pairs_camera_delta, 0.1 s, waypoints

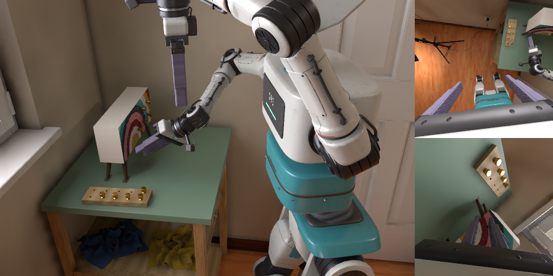R -231 46 1439, -78 44 45, -59 -28 -76, 28. L -63 -115 924, 4 87 49, -11 -49 87, 128. Base. Camera 1630, -4 -87 -49

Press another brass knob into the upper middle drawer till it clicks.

R: position x=+6 y=+42 z=-33 rotation rx=+13.0 ry=-10.8 rz=-19.4 | L: position x=-1 y=+0 z=+0 | base forward=+0 left=+0 turn_left=+0.0
